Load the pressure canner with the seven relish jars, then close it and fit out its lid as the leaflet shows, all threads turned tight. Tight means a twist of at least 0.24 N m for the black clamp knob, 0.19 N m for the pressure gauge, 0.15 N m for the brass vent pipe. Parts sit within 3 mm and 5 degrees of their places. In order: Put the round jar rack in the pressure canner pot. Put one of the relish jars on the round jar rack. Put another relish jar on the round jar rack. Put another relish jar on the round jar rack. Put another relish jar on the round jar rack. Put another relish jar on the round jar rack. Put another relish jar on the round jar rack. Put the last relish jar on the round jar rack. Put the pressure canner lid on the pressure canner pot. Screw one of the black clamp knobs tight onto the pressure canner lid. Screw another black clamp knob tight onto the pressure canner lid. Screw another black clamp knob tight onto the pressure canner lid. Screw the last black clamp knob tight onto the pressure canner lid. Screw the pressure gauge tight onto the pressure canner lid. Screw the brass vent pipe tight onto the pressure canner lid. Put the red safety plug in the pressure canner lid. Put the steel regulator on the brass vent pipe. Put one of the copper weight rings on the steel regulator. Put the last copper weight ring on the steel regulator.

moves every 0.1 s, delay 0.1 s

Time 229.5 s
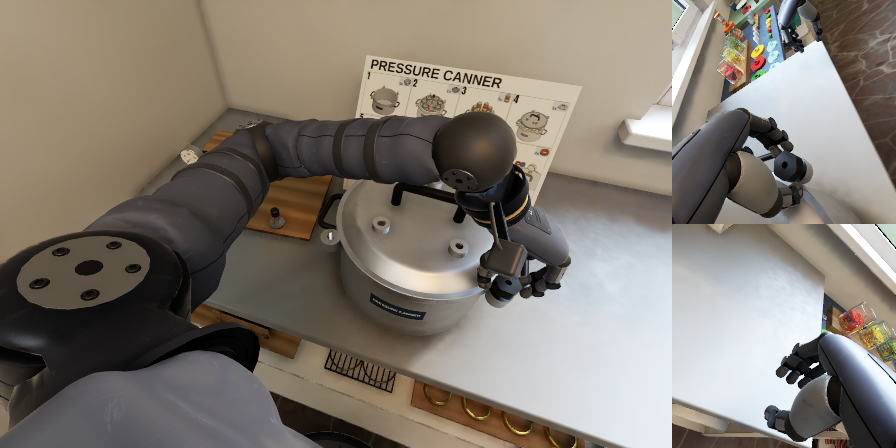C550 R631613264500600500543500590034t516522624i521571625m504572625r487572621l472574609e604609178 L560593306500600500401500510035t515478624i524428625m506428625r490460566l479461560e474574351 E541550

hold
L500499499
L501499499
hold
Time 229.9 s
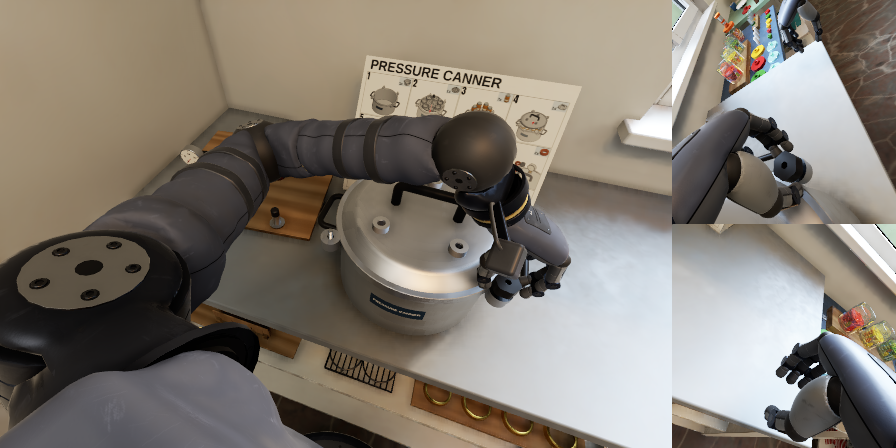C550 R631613265500600500543500590034t516522624i521571625m504572625r487572621l472574609e604609178 L560593306500600500401500510035t515478624i524428625m506428625r490460566l479461560e474574351 E541550

hold
hold
Lt500496500i500504500m500505500
hold
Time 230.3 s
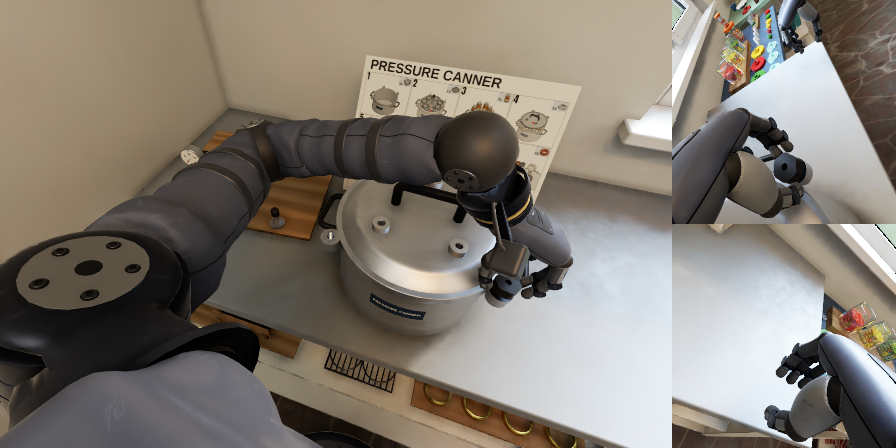C550 R631613265500600500543500590034t516522624i521571625m504572625r487572621l472574609e604609178 L560593306500600500401500510034t515478624i524429625m506429625r490460566l479461560e474574351 E541550

Lt500496500i500504500m500505500
Lt500501500i500504500m501500500
Li500504500m500499500
Lt501492499i500502500m500504499l500500499
Lt502478494i499508497m499511496r500500497l500500498
Lt502477494i498510497m499512496l501500497
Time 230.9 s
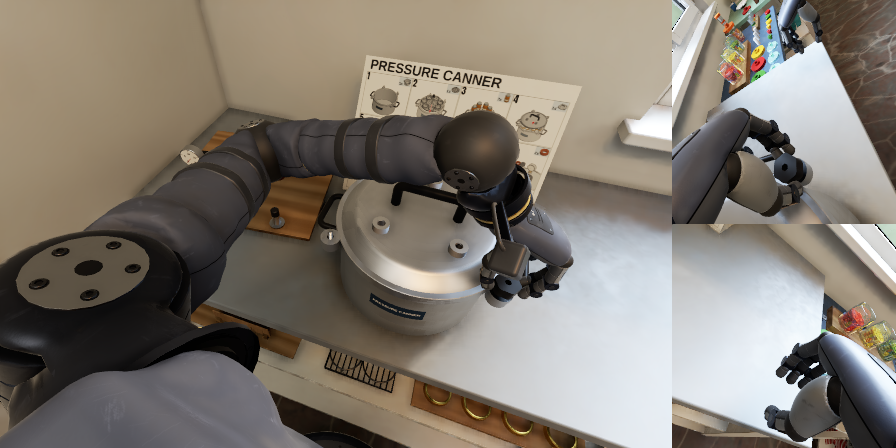C550 R631613265500600500543500590034t516522624i521571625m504572625r487572621l472574609e604609178 L560593306500600500401500510028t515475624i524433625m506432625r490460566l479461559e474574351 E541550

Lt502476492i498511496m500512495r500500497
L501500500t503475492i498512497m500513495r500500497l501500497
L501500500500502500500t503472490i498513496m500515494
L501499500500506500500r500500497l500500498
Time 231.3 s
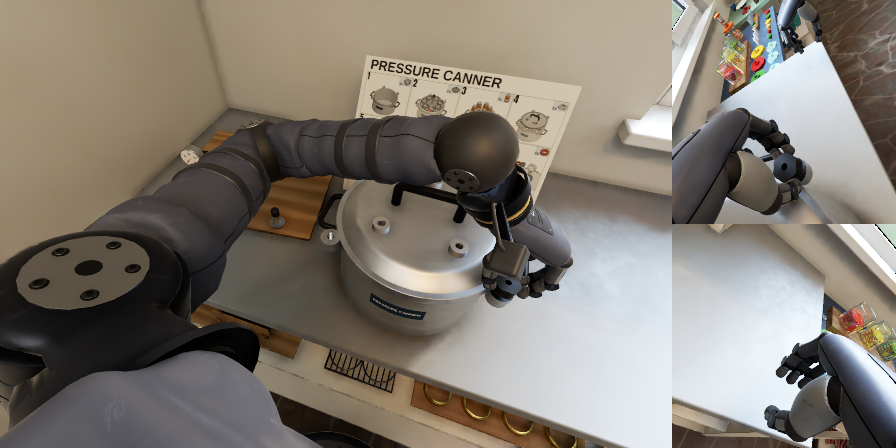C550 R631613265501600500543500590034t516522624i521571625m504572625r487572621l472574609e604609178 L560593305500600500401500512025t514474624i524434625m506433625r491460561l480461555e475574351 E541550

L501500500500511499500t504470489i498514496r499500497l500500498
L501500500500514499500l500500498
L501499499500516500500t502468487i498515495m499515494r500499498l500499498
L501500499500517500500t500465485i498517494m499516493r500499498
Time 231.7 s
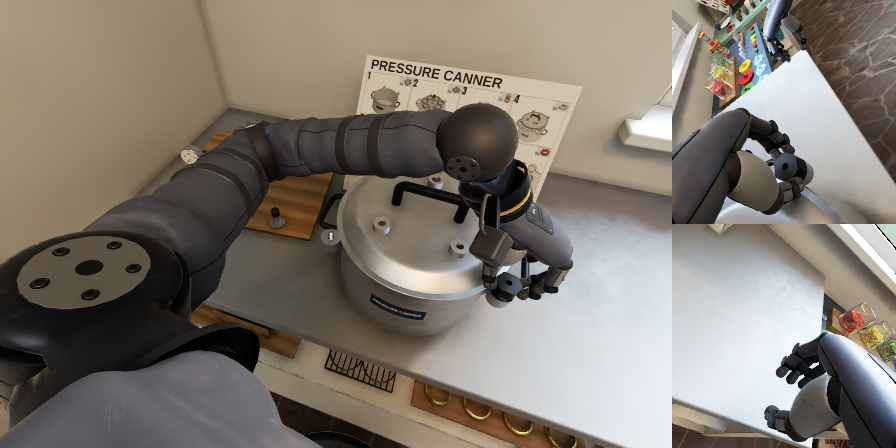C550 R631613265501600500543500590034t516522624i521571625m504572625r487572621l472574609e604609178 L561593306500600500404500530025t519473624i523433625m506434625r490460558l479461553e474574351 E541550

L501500499500517500500m500516493l500499499
L501499499500517500500t497465485r500499499l500499499
L501499499500518500500
L501500499500517500500
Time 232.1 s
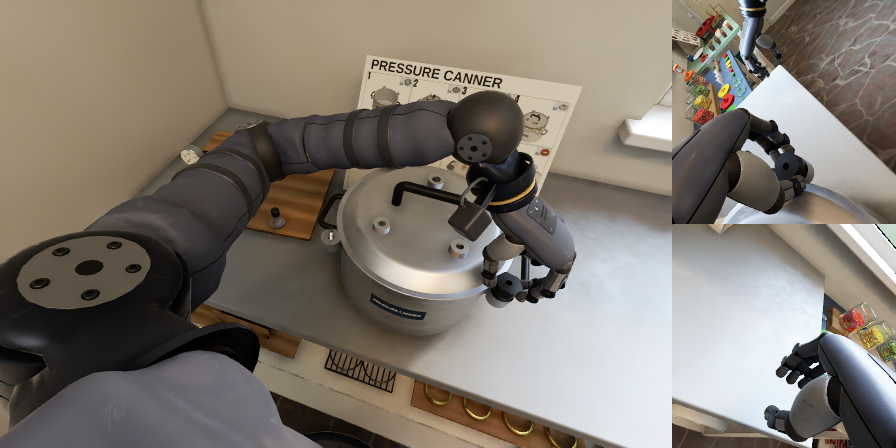C550 R631613265501600500543500590034t516522624i521571625m504572625r487572621l472574609e604609178 L561593306500600500413500549024t520473624i523433625m505435625r490459557l479460552e474574351 E541550

L501500498500516500500t494466485r499499499l500499499
L501499498500515500500
L501499498499514500500
L501499498499512500500t491466485r500499500
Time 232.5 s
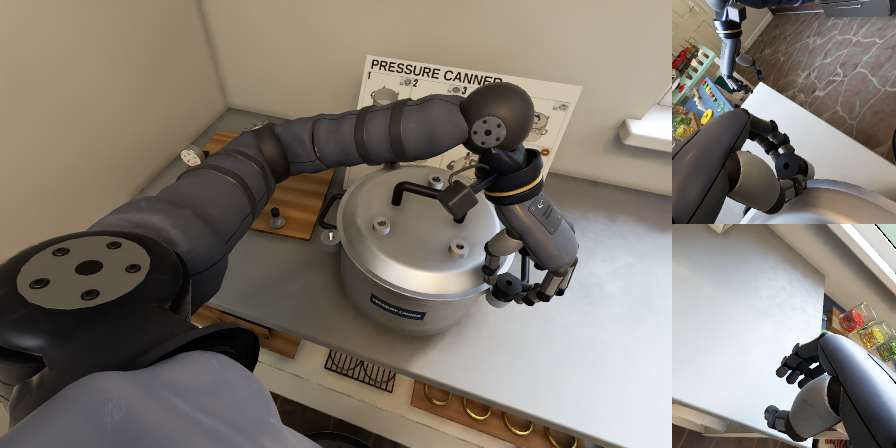C550 R631613264501600500543500590034t516522624i521571625m504572625r487572621l472574609e604609178 L561593306500600500427500568024t522473624i523433625m505435625r490458556l478458551e477575350 E541550

L500499498500511500500
L500499498500509500500
L500499498500507500500t489466485m501514494
L500499498500505500500
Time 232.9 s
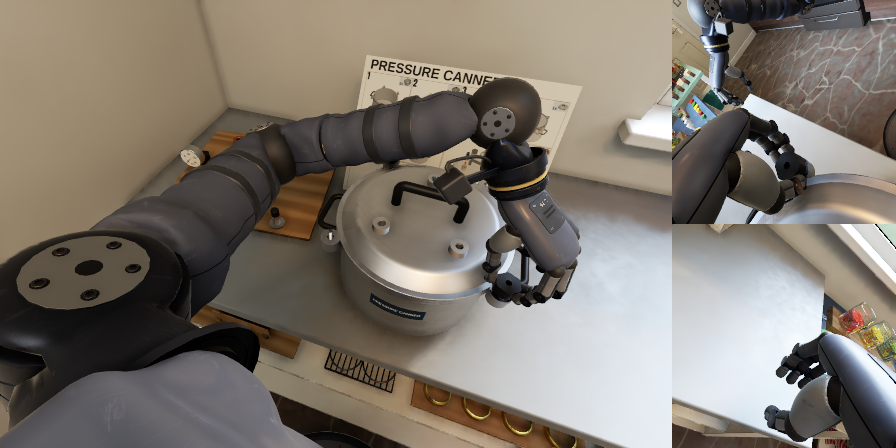C550 R631613264500600500543500590034t516522624i521571625m504572625r487572621l472574609e604609178 L561593306500600500435500576024t521473624i523433625m505436625r490457556l478458551e478575350 E541550

hold
Lt488466485
L500499498500502500500
hold
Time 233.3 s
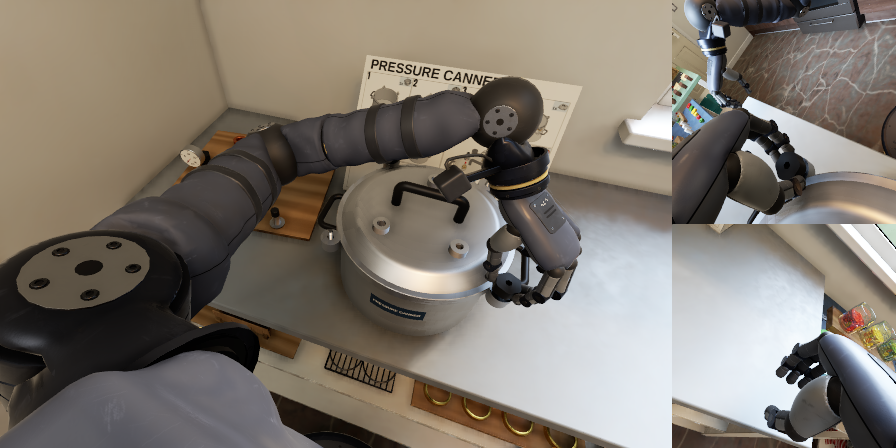C550 R631613264501600500543500590034t516522624i521571625m504572625r487572621l472574609e604609178 L561593306500600500436500577024t519474624i523433625m505435625r490457556l478458551e479575350 E541550

Lt488465485
L500499498500504500500
L500499498500507500500
L501499498500509500500
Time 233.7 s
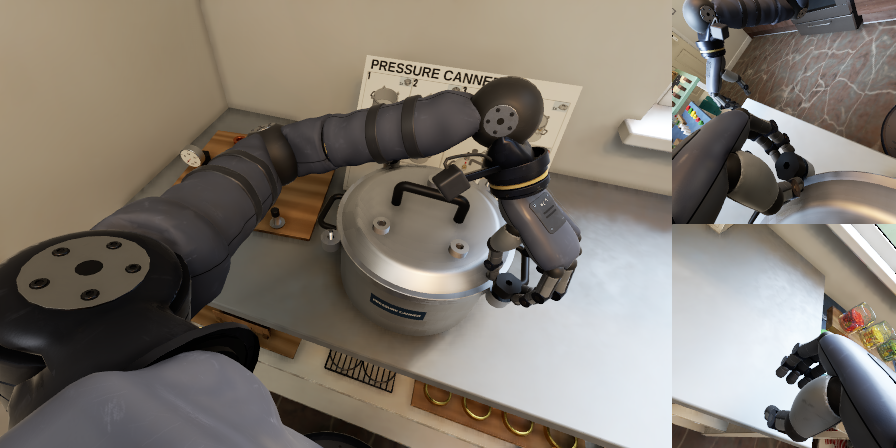C550 R631613265501600500543500590034t516522624i521571625m504572625r487572621l472574609e604609178 L561593306501600500438500578025t517474624i524433625m505435625r490457556l478458551e479575350 E541550

L501499498500509500500
hold
L500499498500504501500
L498499498t507471489i497521493m499516493
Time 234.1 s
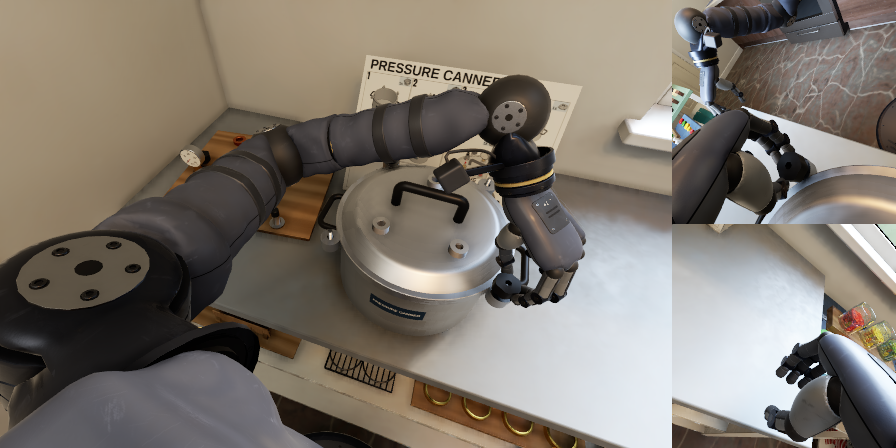C550 R630614264500600500543500590034t516522624i521571625m504572625r487572621l472574609e603609178 L561593306501600500444501583008t499460618i524435624m506439624r490457556l478458551e480575349 E541550

Lt519483494i497518494m499515493
Lt515491498m499514494
Lt514496500i499513496m499512495r500499499
Lt513502503i499510497m499509497
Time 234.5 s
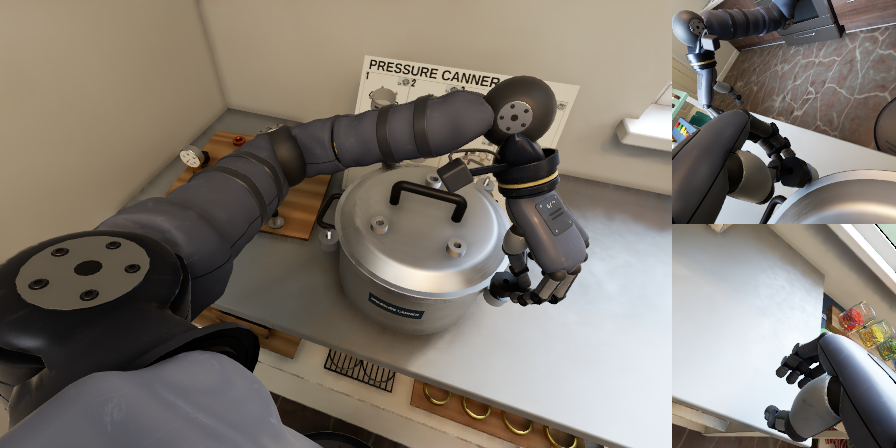C550 R630614265500600500543500590034t516522624i521571625m504572625r487572621l472574609e603609178 L561593305500600499446501584000t503446615i523440624m506442624r490457556l478458551e481575349 E541550

L494499503t512507505i499507498m500506498
L494497503t512510506i499505499m500504499
L494494504t512512507i500504500m500503499
L493491503m499504499
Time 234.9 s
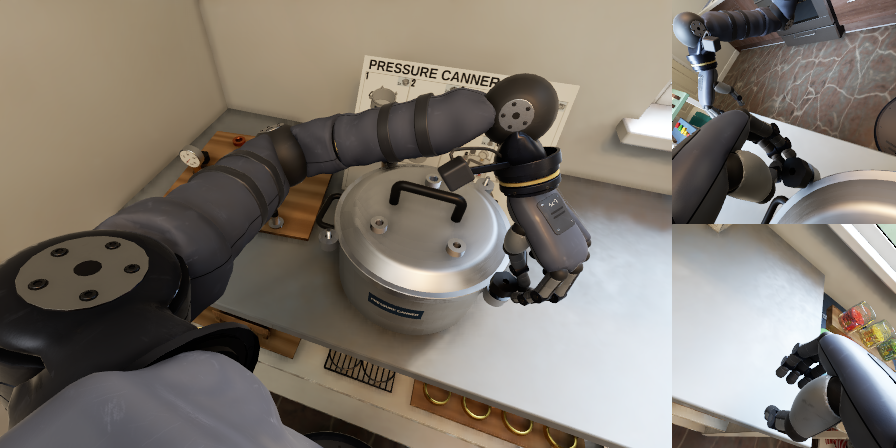C550 R630614265500600500543500590034t516522624i521571625m504572625r487572621l472574609e603609178 L562592305500600500446500584000t504448616i524439625m507442625r490456556l478458551e481575350 E541550

L493490502t511511506m500503499r500501501l500500501
L494490501t511510505i499506498r500501502
L495491501m500503499r500501502l501501502
L497492501i500501500r500501502l501501502
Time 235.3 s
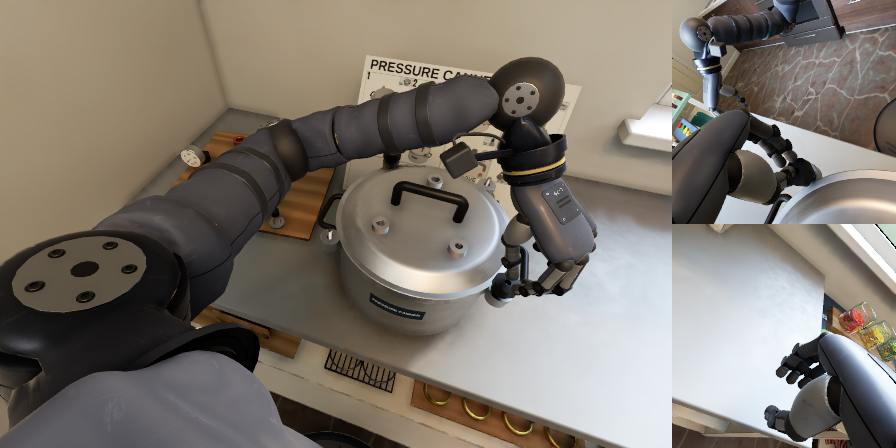C550 R631613265500600500543500590034t516522624i521571625m504572625r487572621l472574609e603609178 L561588306500600500446500584002t514460622i524443625m506443625r490457557l478459551e482573350 E541550

L500495500t501502501r500501502l501501502
R501500499 Lt500502502m500502501r500502508l500502507
Lt500500502i500503501m500503501
Lt500497501m500504501
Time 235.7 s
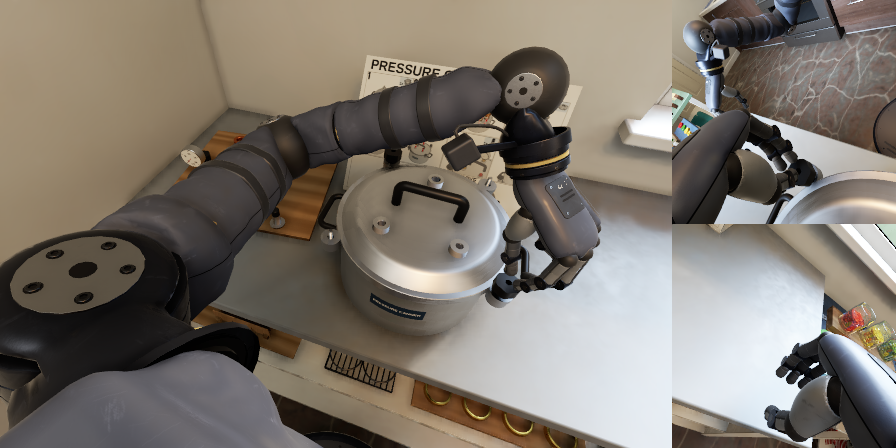C550 R631613264500600500543500590034t516522624i521571625m504572625r487572621l472574609e603609178 L561586306500600500446500584003t515463624i524443625m506446625r490460564l478461558e483572350 E541550

Lt500495500i500505500m500504500
Lt500496499i500503499m500502499
R500500501 Lt500495499i500503499m500503499r500500498l501499499
L499500500l501499498
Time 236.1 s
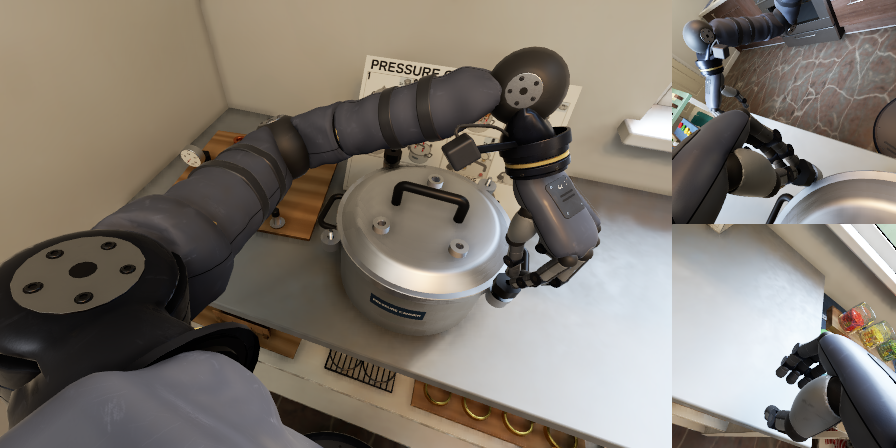C550 R631613264500600500543500590034t516522624i521571625m504572625r487572621l472574609e604609178 L561586306500600500446500584000t515459624i524448625m506449625r490460566l478461559e483572350 E541550

Lt500497499r500500497
Lt500497499m500502499r500499498l500500498
hold
Lt500500499i500499500m500499499
L500500501t500510500i501489501m500488500r500500502l500500501
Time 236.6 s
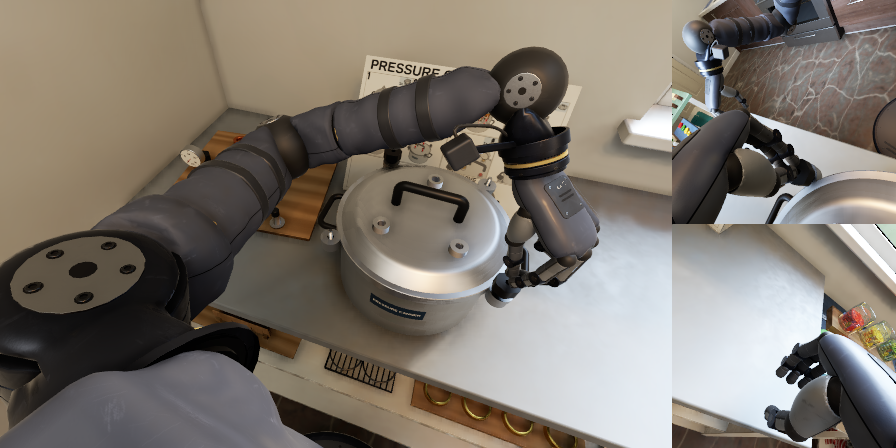C550 R631613265500600500543500590034t516522624i521571625m504572625r487572621l472574609e604609178 L561586306500600500446500584000t515458624i524448625m506449626r490459562l479461557e483572350 E541550

Lt500521500i501481501m501479500l500500502
L500500501t500522500i500479500m500478500
Li499486499r500500502l500500502
hold
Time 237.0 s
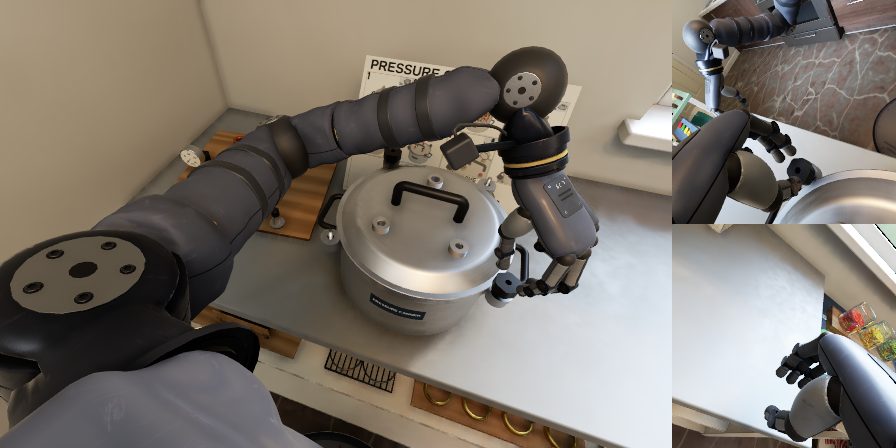C550 R631613265500600500543500590034t516522624i521571625m504572625r487572621l472574609e604609178 L561586306500600500446500584030t515476624i525431626m507430625r490459564l478461558e483572350 E541550

Lr500501501
hold
L499492500
L498483501500499500500
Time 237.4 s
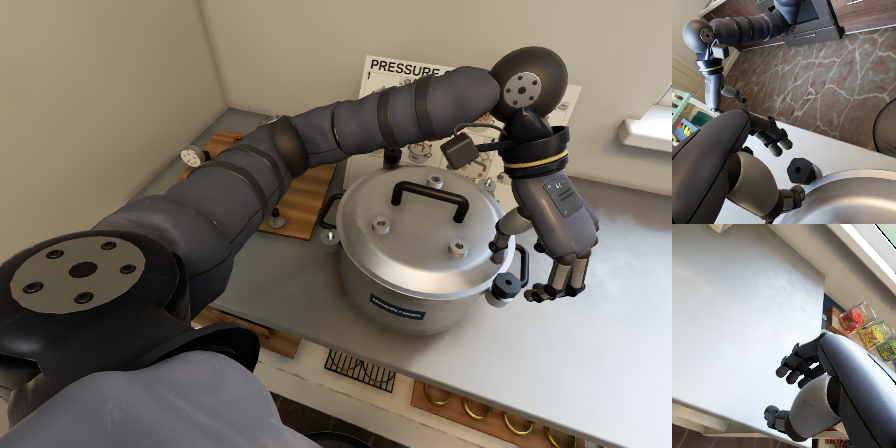C550 R631613265500600500543500590034t516522624i521571625m504572625r487572621l472574609e604609178 L561586306500600500446500584043t515482624i524424625m506424625r490460566l478461560e483571350 E541550

L489483506500494500500
L478489513500487500500
L465496520500481500500
L455501526500476500500
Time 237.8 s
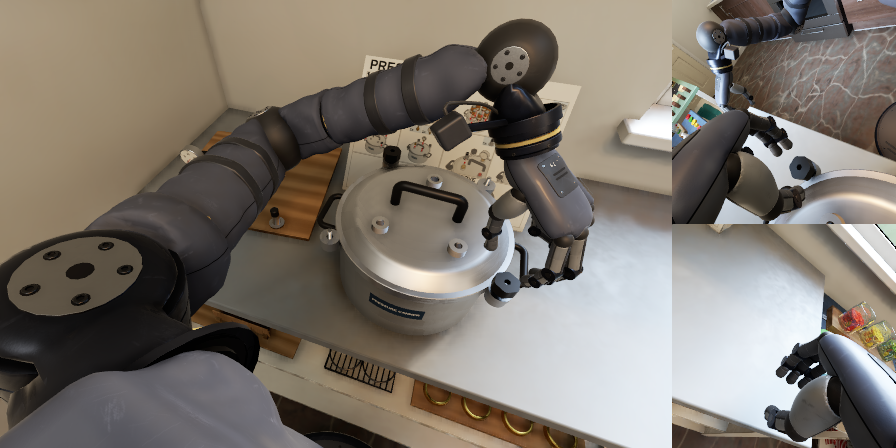C550 R631614265500600500543500590034t516522624i521571625m504572625r487572621l472574609e603609178 L556581309500600500438500579043t515482624i524424625m506424625r490460566l478461560e477569352 E541550

L448504529500472500500
L445504531500469500500
L444504533500468500500
L443504534500468501500
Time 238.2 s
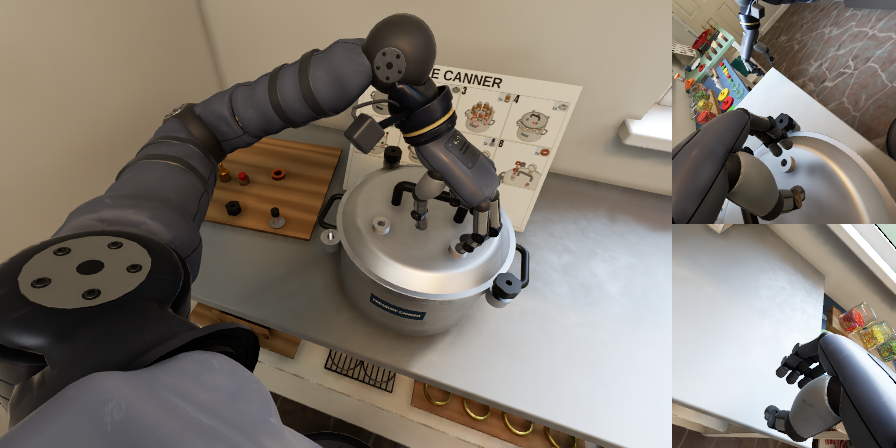C550 R631613265500600500543500590034t516522624i521571625m504572625r487572621l472574609e604609178 L536582320501600500412500548043t515482624i524424625m506424625r490460566l478461560e446568351 E541550

L444505535500469501500
L445506536500469500500
L446507538500468500500
L447507539500467501500e449446443
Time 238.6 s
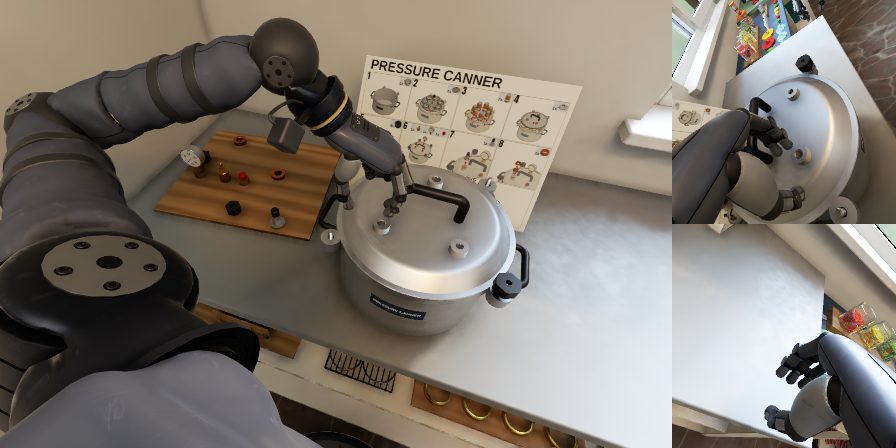C550 R631613265500600500543500590034t516522624i521571625m504572625r487572621l472574609e604609178 L509584337501600500400501498043t515482624i524424625m506424625r490460566l478461560e404548329 E541550

L448508541500468501500e465457448
L450508543500468500500
L450509544500468500500
L451510544500468501500
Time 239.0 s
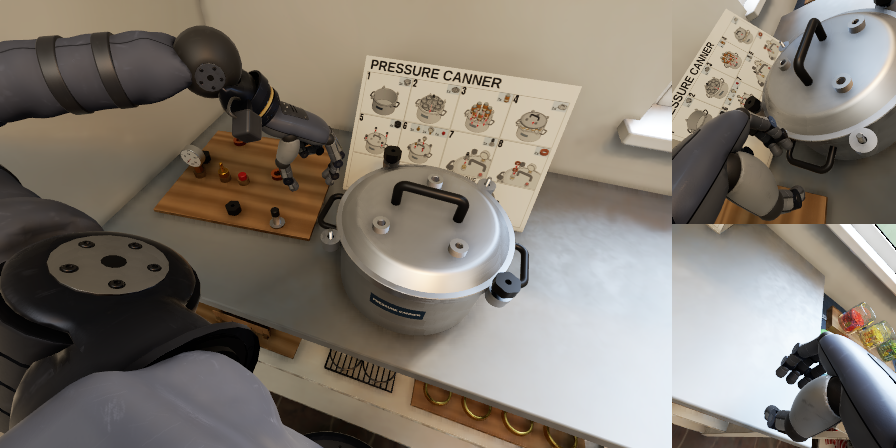C550 R631613265500600500543500590034t516522624i521571625m504572625r487572621l472574609e604609178 L487588354501600499412500452043t515482624i524424625m506424625r490460566l478461560e392532309 E541550

L452510544501468501500
L453510545501468501500
L453510545500468501500
L453510545500468501500e501501503
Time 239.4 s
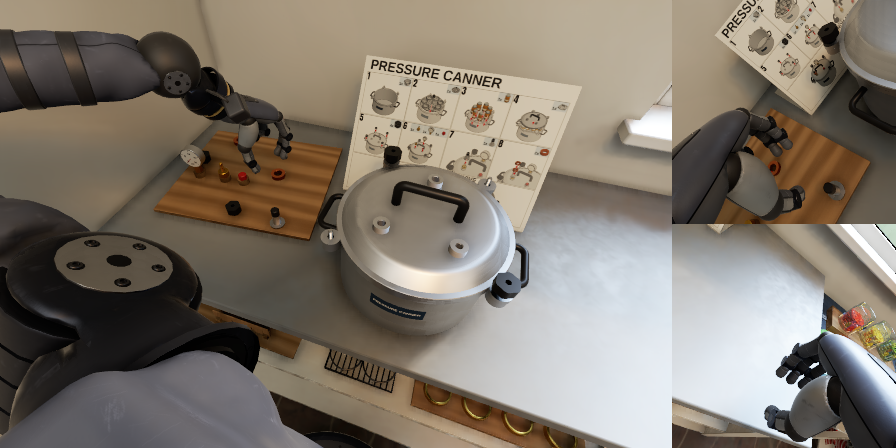C550 R631613265500600500543500590034t516522624i521571625m504572625r487572621l472574609e604609178 L466592373501600500444500417043t515482624i524424625m506424625r490460566l478461560e391526304 E541550

L453511545500468501500
L453511545501468501500
L453511545500468501500
L454510546500468500500
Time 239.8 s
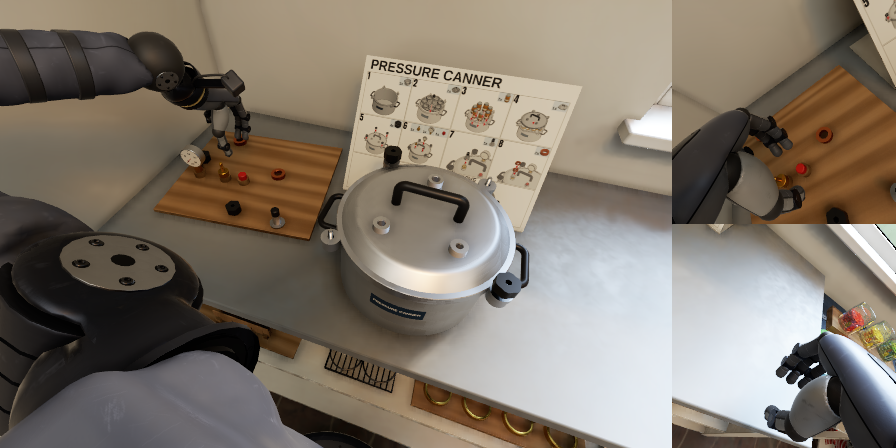C550 R631613265500600500543500590034t516522624i521571625m504572625r487572621l472574609e604609178 L449596390500600500481500402043t515482624i524424625m506424625r490460566l478461560e392528307 E541550

L454511546501468501500
L454512545501468501500
L457516542500471501500
L462521538500474500500
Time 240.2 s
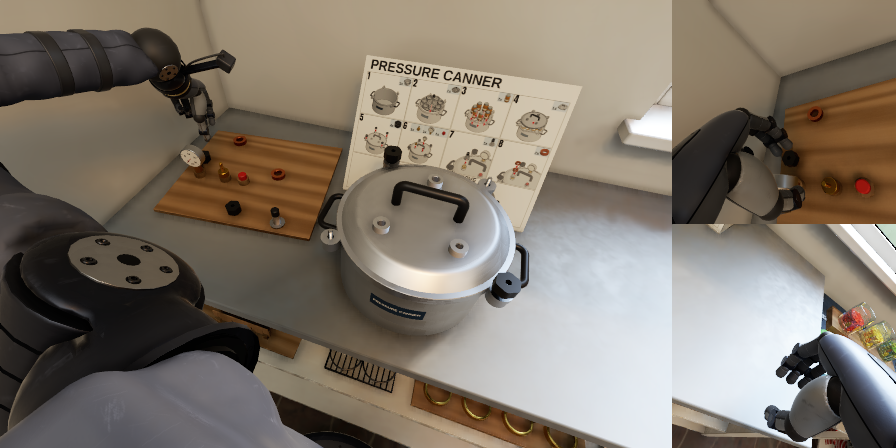C550 R631613265500600500543500590034t516522624i521571625m504572625r487572621l472574609e604609178 L428600409500600500528500404043t515482624i524424625m506424625r490460566l478461560e395534316 E541550

L473534527500480500500
L485544517500488501500
L495542508500494501500
L499531502
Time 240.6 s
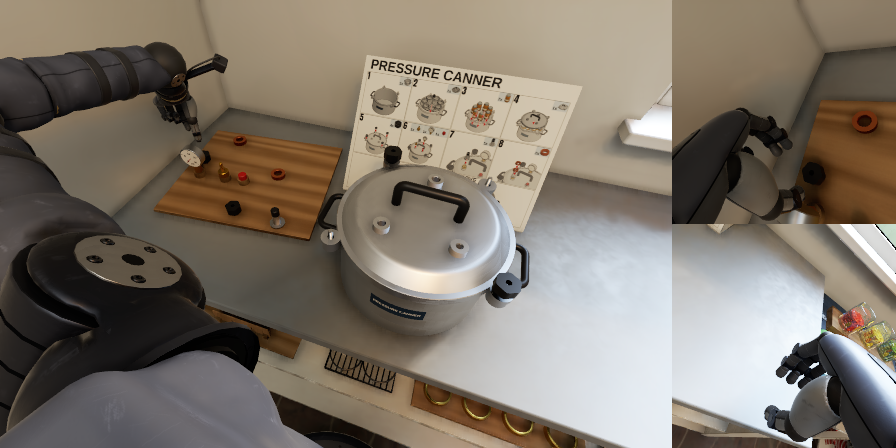C550 R631613265501600500543500590034t516522624i521571625m504572625r487572621l472574609e604608178 L415615421500600500555499416043t515482624i524424625m506424625r490460566l478461560e402547327 E541550

L501517499
hold
hold
L500500500
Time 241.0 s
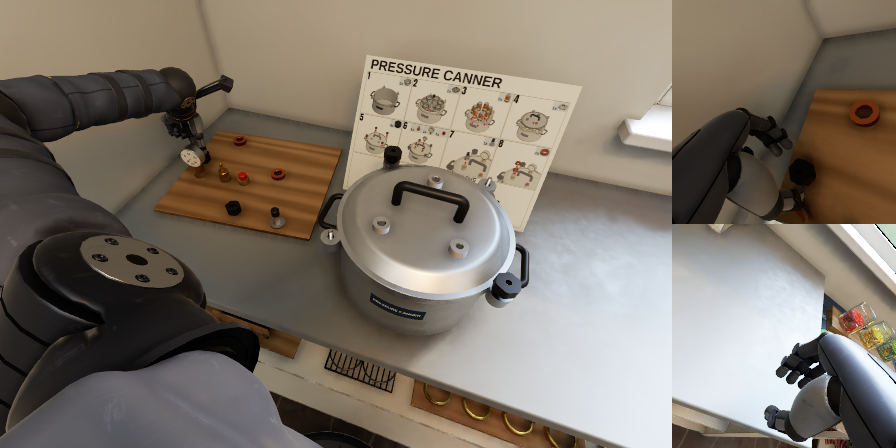C550 R631613265500600500543500590034t516522624i521571625m504572625r487572621l472574609e604609178 L415621421500600500556500417043t515482624i524424625m506424625r490460566l478461560e403548328 E541550

hold
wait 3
L500508501
L500516501
L500520501
